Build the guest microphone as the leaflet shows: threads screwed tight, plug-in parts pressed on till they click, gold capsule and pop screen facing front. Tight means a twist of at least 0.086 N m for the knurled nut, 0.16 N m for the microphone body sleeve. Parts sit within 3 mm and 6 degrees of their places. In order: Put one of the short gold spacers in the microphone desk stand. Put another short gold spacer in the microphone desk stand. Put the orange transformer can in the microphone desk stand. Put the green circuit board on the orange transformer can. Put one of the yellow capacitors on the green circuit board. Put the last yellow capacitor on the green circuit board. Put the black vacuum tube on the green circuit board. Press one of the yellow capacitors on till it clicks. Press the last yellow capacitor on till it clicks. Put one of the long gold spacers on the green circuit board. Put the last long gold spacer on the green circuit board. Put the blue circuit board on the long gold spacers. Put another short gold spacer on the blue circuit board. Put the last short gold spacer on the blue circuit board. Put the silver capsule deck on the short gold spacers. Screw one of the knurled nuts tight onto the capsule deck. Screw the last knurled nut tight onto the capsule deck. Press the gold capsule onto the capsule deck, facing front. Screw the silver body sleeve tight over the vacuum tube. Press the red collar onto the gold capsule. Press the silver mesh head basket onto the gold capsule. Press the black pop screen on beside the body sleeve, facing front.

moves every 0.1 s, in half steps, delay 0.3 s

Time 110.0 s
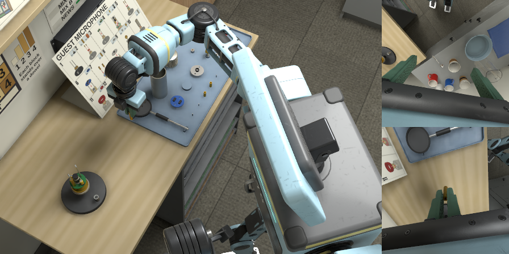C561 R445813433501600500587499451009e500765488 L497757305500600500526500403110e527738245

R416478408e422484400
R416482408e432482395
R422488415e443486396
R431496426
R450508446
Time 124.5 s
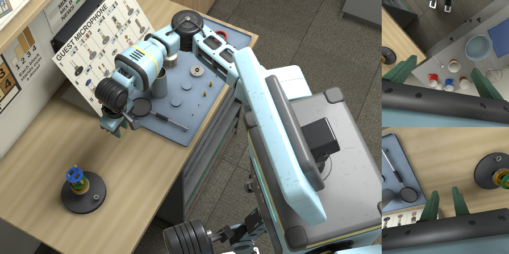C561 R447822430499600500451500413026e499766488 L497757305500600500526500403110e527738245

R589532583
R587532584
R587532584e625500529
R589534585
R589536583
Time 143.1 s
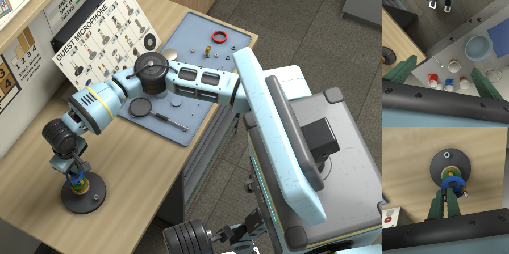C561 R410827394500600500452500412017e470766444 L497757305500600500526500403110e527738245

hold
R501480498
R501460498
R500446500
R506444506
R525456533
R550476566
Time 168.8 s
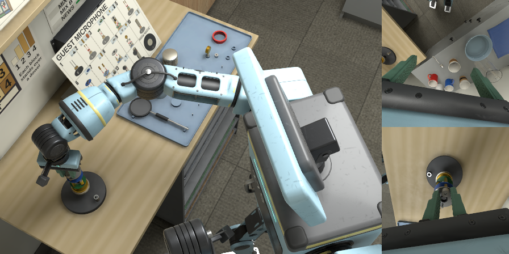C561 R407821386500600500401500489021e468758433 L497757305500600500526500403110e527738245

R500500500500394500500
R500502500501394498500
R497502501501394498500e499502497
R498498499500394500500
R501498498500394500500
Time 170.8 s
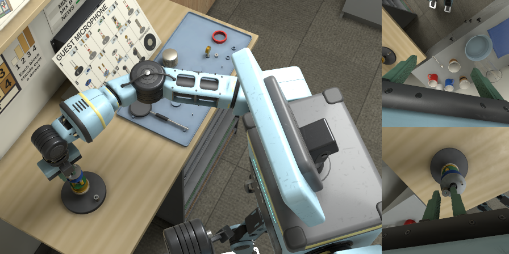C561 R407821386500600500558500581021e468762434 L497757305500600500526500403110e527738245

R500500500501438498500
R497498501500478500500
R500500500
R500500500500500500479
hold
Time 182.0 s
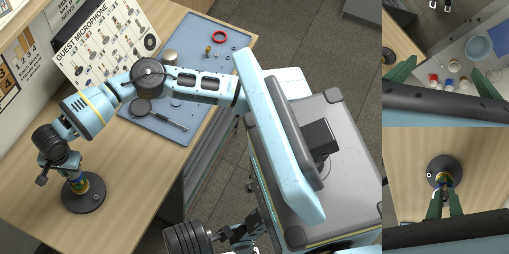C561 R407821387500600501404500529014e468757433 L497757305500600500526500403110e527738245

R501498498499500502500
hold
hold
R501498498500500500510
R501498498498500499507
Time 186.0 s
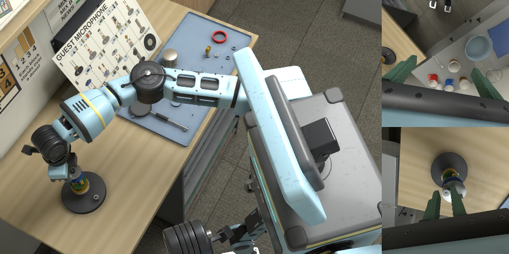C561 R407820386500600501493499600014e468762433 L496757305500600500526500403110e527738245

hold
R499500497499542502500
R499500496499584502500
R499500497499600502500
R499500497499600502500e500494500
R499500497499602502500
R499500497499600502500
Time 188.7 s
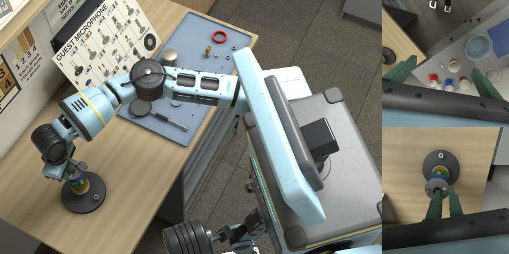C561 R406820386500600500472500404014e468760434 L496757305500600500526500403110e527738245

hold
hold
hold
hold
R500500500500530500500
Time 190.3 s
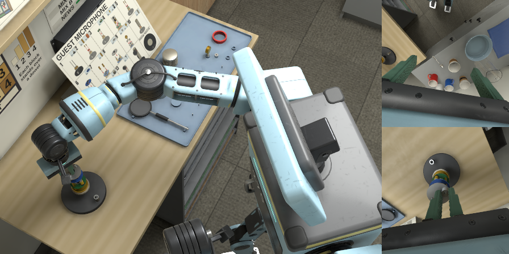C561 R406820386500600500423500436015e468759434 L497757305500600500526500403110e527738245

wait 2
R501488498
R505476504
R525470533500498500500
R550474566500496500500
R568486591500494500500
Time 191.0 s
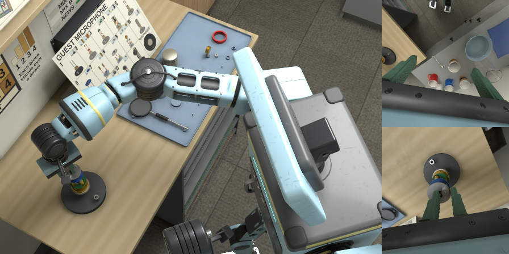C561 R407818387500600500423500436022e468758434 L496757305500600500526500403110e527738245

R578502600501492498500e553494626
R581510603499492497500e562498622
R579512601499492497500
R581516603501492498500
R581518603501492498509
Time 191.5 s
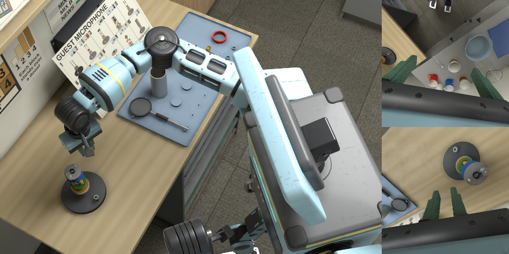C561 R424815410499600500427499432022e479755464 L497757305500600500526500403110e527738245

R581520603501490498500
R581520601501492498500
R581522601501492498500
R579522601501492498500
R579522601501492498500
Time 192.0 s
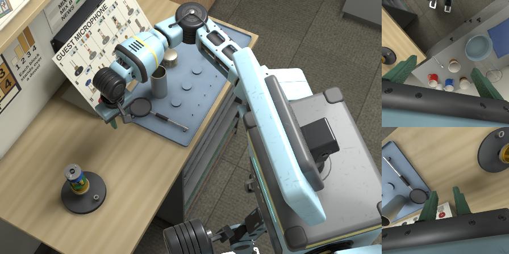C561 R445820438499600500432500426031e503761490 L497757305500600500526500403110e527738245

R579522601501492498500
R578522598501492498500e616532532
R578524598500492500500e619536521
R578524598498492499500e620538511
R579524601501492498500e609528501
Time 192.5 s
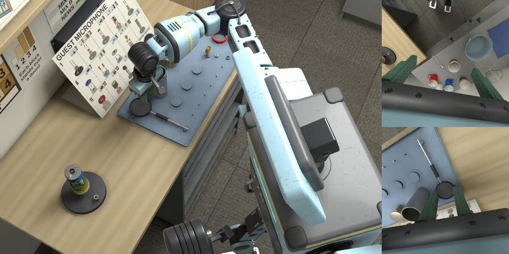C561 R466825465500600500438500421031e533770504 L497757305500600500526500403110e527738245

R579526601501492498500e605522493
R578524598500492500500e598518487
R578526598501492498500e591514483
R578526598501492498500e577508480
R578530600501492498500e569506480
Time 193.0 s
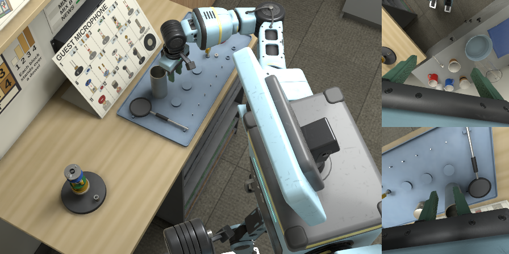C561 R487832493500600500444499417031e564778504 L497757305500600500526500403110e527738245

R578530598500492500500e559504479
R578532598500492500500e550504480
R577534596502492501500e536504484
R567536586502494501500e524506489
R558538575501494498500e513508493
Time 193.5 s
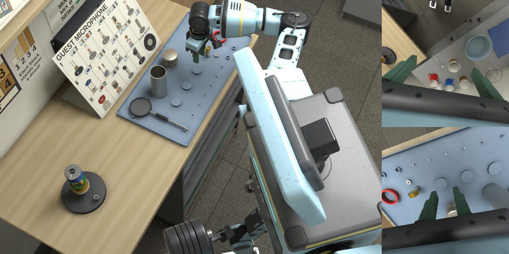C561 R507840520500600499451500413031e581779498 L496757305501600500526500403110e526738245

R542536553
R524532531502498501500
R510518514502498501500
hold
R498500499
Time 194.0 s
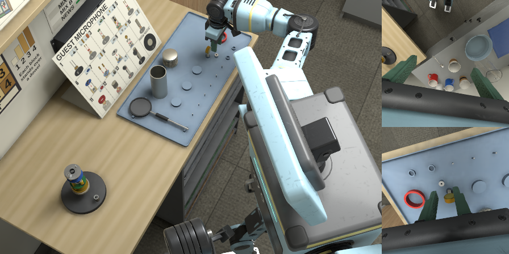C561 R521849538500600500455500411031e585782497 L497757305500600500526500403110e527738245

hold
R498504499
R497520501
R497540503
R496550505
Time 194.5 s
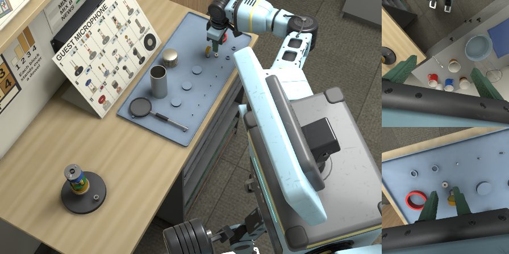C561 R521850538500600500455500411031e585782497 L497757305500600500526500403110e527738245

R497550503
R499540502
R500526500
R500512500
R500504500
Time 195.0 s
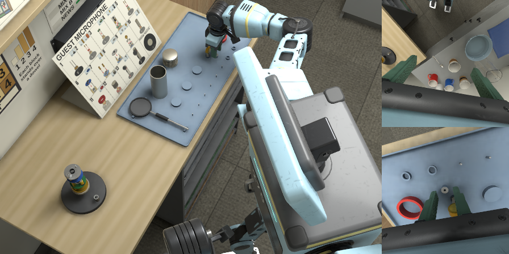C561 R520862539500600500455500411031e582786497 L496757305500600500526500403110e527738245

hold
R500500500500500500469
hold
hold
hold
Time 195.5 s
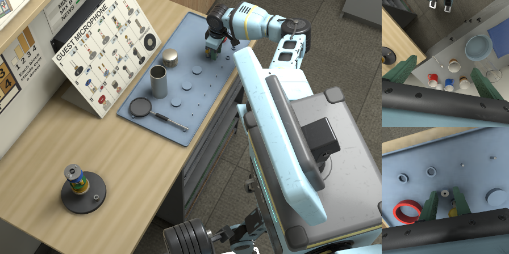C561 R520864539500600500455500411023e581786497 L497757305500600500526500403110e527738245

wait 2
R500488500
R499470497e507494498
R496438492500494500500e513482498
R489412482500486500500e517470499
R477400459500472500500e516464501
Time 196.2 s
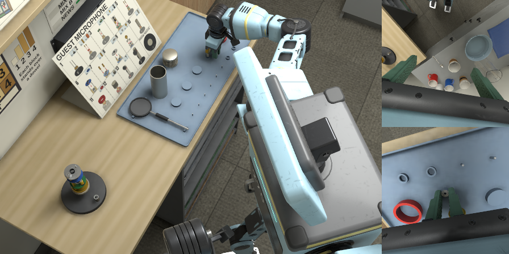C561 R520862539500600500455500411014e582785497 L497757305500600500526500403110e527738245

R467406439500456500500e510466501
R456420419498442499500e501470503
R448436406498436499500e489478507
R443448400498430499500e482486511
R442460398498426499500e470488516
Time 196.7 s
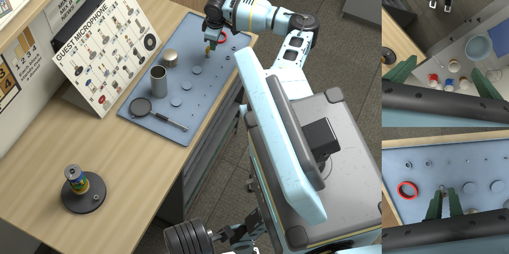C561 R515839529500600501480501402014e586777497 L497757305500600500526500403110e527738245

R441470393498424499500e459490518
R439476393498424499500e447492521
R438478392498424499500e432492523
R435480394499424502500e420490521
R432482397499424502500e408490519
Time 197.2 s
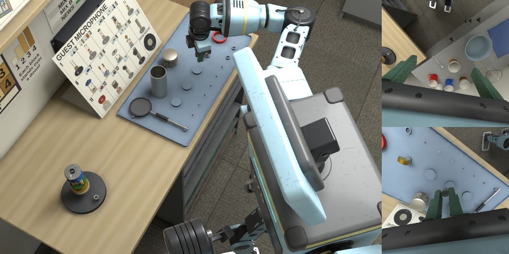C561 R500827501500600501545500411014e576774501 L497757305500600500526500403110e527738245

R430480396498424499500e393488514
R429480400498426499500e384486508
R426482401500424500500e377486499
R424478403499426502500
R423482404500426500500
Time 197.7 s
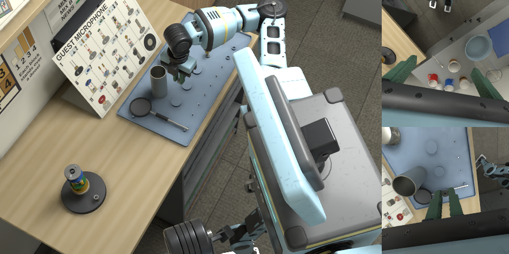C561 R483822472501600500593500463014e549770505 L497757305500600500526500403110e526739245

R419482405500426500500
R418480409498428499500
R417480411498426499500
R414480412499426502500
R412480414499428502500e399478428
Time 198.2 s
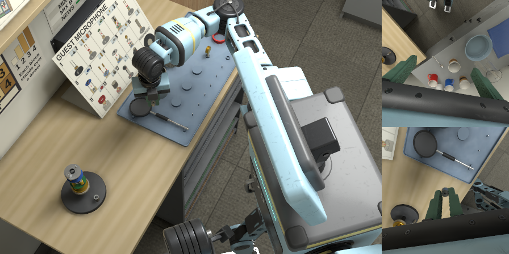C561 R462817445500600501595499532014e515765498 L496757305500600500526500403110e527738245

R409482415499428502500
R409482415499428502500
R411486417500428500500
R409488417500426500500
R409494417499428502500e436490396
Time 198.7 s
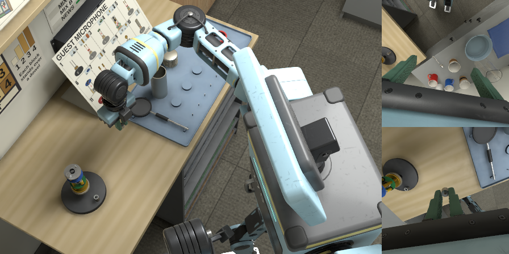C561 R439812421501600500552500585014e488760477 L497757305500600500526500403110e527738245

R417502425499434502500
R429510438499444502500
R451520457499462502500
R471526478499478502500
R487518494499490502500
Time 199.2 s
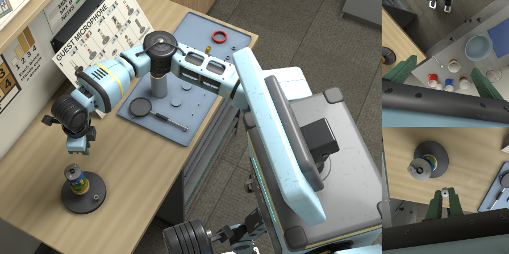C561 R416810399501600500490500599014e472759449 L496757304500600500526500403110e527738245

hold
R499500502
hold
R500502500
R499508502
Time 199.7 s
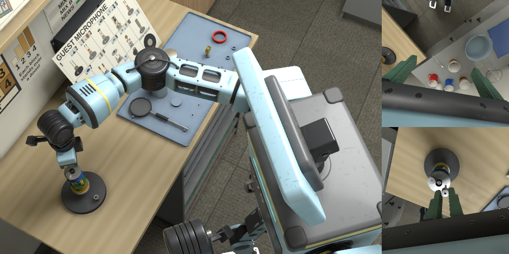C561 R411814394500600500475500597014e470761444 L497757305500600500526500403110e527738245

R499514502
R501518503
R500518500
R500518500
R500516500
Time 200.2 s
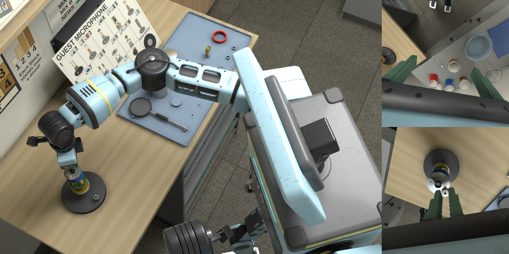C561 R411817394500600500475500597014e470763445 L497757305500600500526500403110e527738245

R499510502
hold
hold
hold
R498502499500546500500e501494498
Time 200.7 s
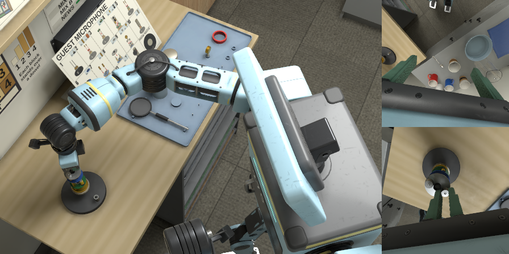C561 R411820394500600500475500597014e470764445 L497757305500600500526500403110e527738245

R498502499500590500500
R498502499501608503500
R498502499501610503500
R498502499500610500500e499494497
R498502499500610500500
R498502499499610502500
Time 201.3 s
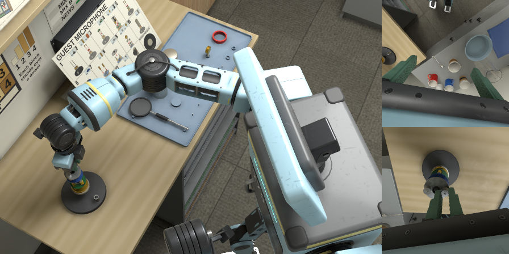C561 R411820394500600500537500593014e470764444 L497757305500600500526500403110e527738245

R498502499499610502500
R498502499500610500500e501494498
R497502501500610500500
R497502501500610500500
R497500501499608502500
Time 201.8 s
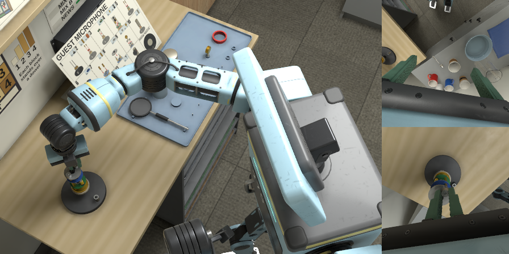C561 R411820394500600500599500517014e470763444 L497757305500600500526500403110e527738245

R497500501499608502500e501494498
R497500501500608500500
R497500501500608500500
R497500501502610501500e500496500
R499500502501610503500
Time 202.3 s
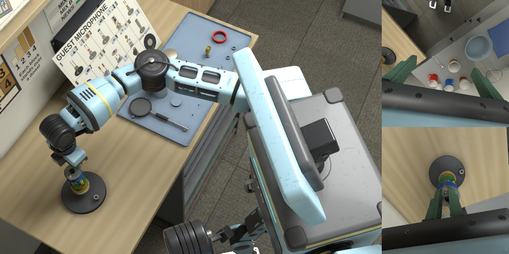C561 R410820394500600500566500425014e470762444 L497757305500600500526500403110e527738245

R499500502499608502500
R499500502500608500500e500496500
R499500502500608500500
R499500502499610502500
R499500502499610502500e502494501
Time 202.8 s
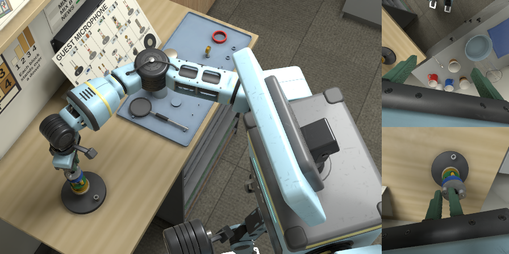C561 R410820394500600500470500405014e470762444 L497757305500600500526500403110e527738245

R499500502499608502500
R499500502499610502500
R499500502500610500500e498494499
R498500499502602501500
R497500501501564503500
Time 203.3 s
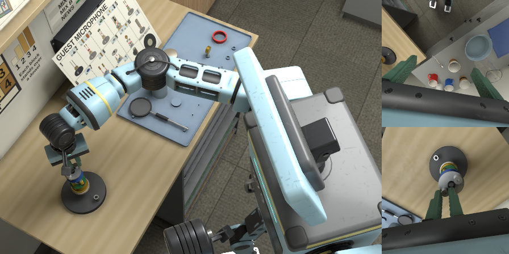C561 R411820394500600500403500475014e470761444 L497757305500600500526500403110e527738245

R497500501499524502500
hold
hold
R500500500500500500500
hold
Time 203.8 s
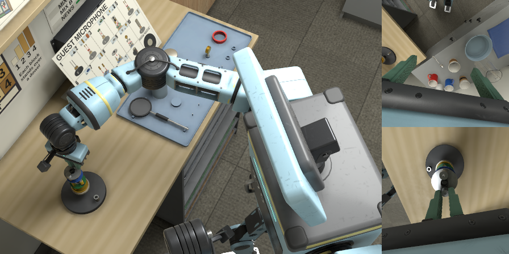C561 R411820394500600500406500535014e470760444 L497757305500600500526500403110e527738245

hold
hold
R500500500500498500510
R500500500500500500507
R500500500500500500500
hold
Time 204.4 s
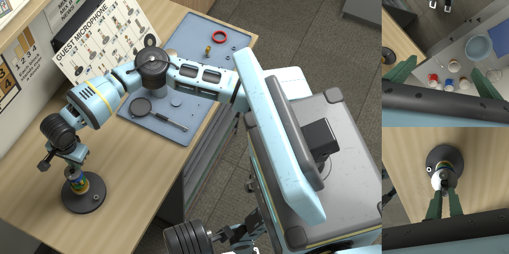C561 R411820394500600500406500535017e470760444 L497757305500600500526500403110e527738245

R500500500500482500500
R498502499500442500500
R498502499500408500500
R500500500500396500500e499500497
R500500500500394500500
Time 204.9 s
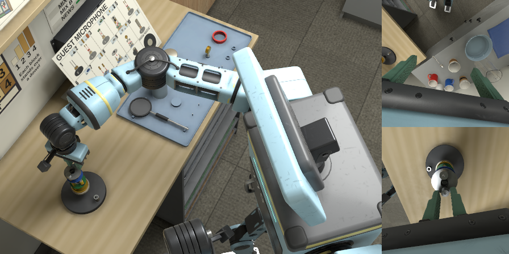C561 R411820394500600500403500524021e470761444 L497757305500600500526500403110e527738245

R498498499500394500500
R500504500503394499500
R498500499501396498500e499498497
R500500500501394498500
R500500500500394500500
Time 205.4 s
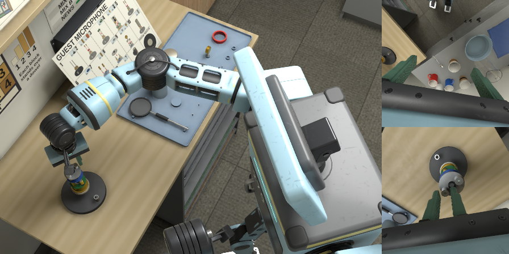C561 R410820394500600500425500434021e470762444 L497757305500600500526500403110e527738245

R500498500500394500500
R500500500500394500500e501498498
R500500500501394498500
R499500497501396498500
R501504498501394498500
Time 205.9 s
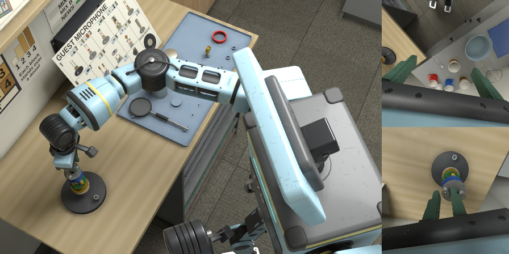C561 R410820394500600500515500401021e470762444 L497757305500600500526500403110e527738245

R500500500500394500500e499500502
R500498500500394500500
R501498498500394500500
R501502498500394500500e499500502
R500500500500394500500
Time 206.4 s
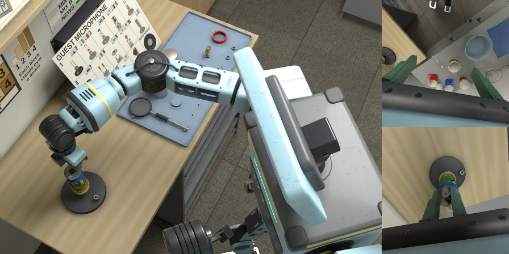C561 R410820394500600500591500458021e470763444 L496757305500600500526500403110e527738245

R500500500501392498500
R502500501501394498500
R502500501500396500500e500498500
R500500500500394500500
R500498500500394500500
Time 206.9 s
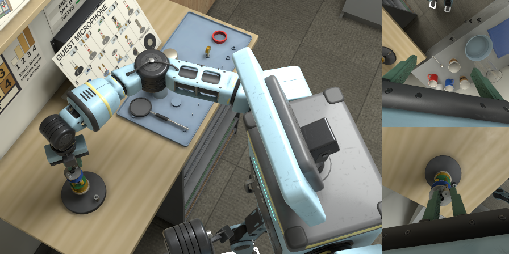C561 R410820394500600500584500554021e470764444 L497757305500600500526500403110e527738245

R502502501501394498500e499500502
R500500500500410500500
R500500500500452500500
R500498500500484500500
hold
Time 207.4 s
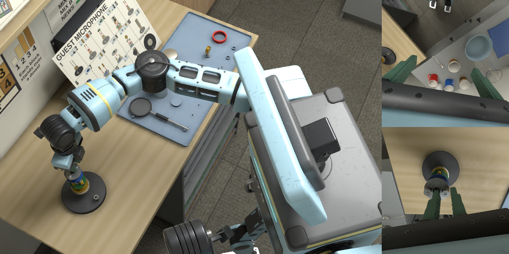C561 R411821394500600500503500600021e470764444 L496757305500600500526500403110e527738245

R500502500500502500479
R500502500500502500500
hold
hold
hold
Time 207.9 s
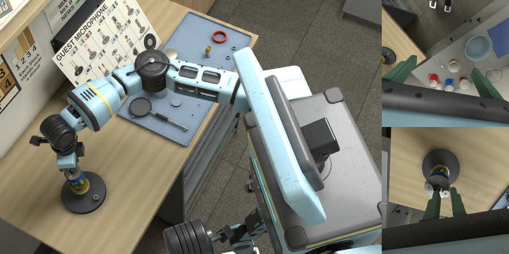C561 R411820394500600500490500599015e470764444 L497757305500600500526500403110e527738245

hold
R500500500500544500500
R499500497500588500500
R499500497499604502500e501496498
R498500499499606502500
R498500499499606502500
R498500499499606502500e498496499
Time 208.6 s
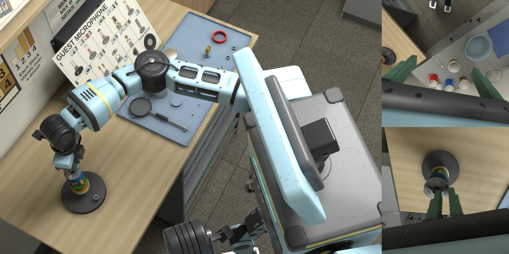C561 R411820394500600500531500595014e470764444 L497757305500600500526500403110e527738245

R498500499499606502500
R498500499499606502500
R498500499499606502500e500496500
R498500499499608502500
R497500501499606502500
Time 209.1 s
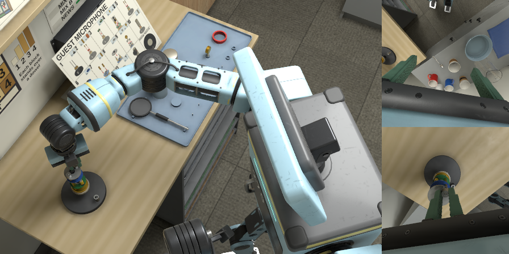C561 R411820394500600500596500526014e470763444 L497757305500600500526500403110e527738245

R497500501499606502500e500496500
R497500501499606502500
R497500501499606502500
R497500501499606502500
R497500501499606502500e500494500
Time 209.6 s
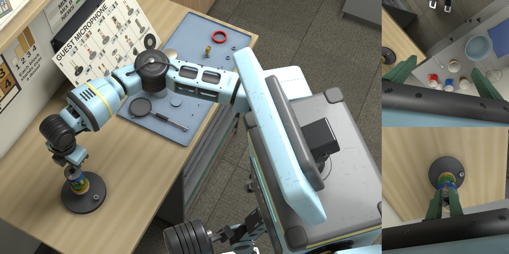C561 R411820394500600500575500433014e470762444 L497757305500600500526500403110e527738245

R497500501501606503500
R497500501502606501500
R499500502500608500500e499494502
R499500502499606502500
R499500502501606503500
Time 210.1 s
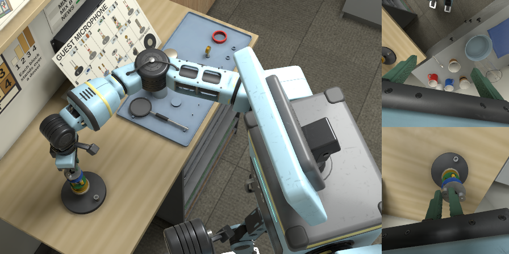C561 R411820394500600500485500401014e470762444 L497757305500600500526500403110e527738245

R499500502499606502500
R499500502499606502500e500494500
R499500502500604500500
R500500500500606500500
R500498500500600500500
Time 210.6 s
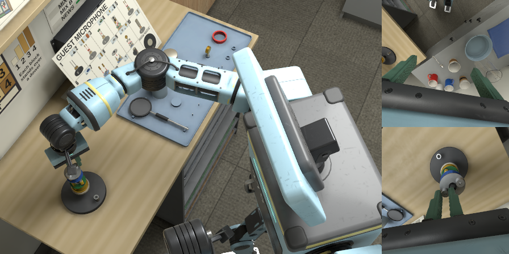C561 R411821394500600500409500459014e470761444 L497757305500600500526500403110e527738245

R500498500502562501500e500492500
R500498500502522501500
hold
hold
hold
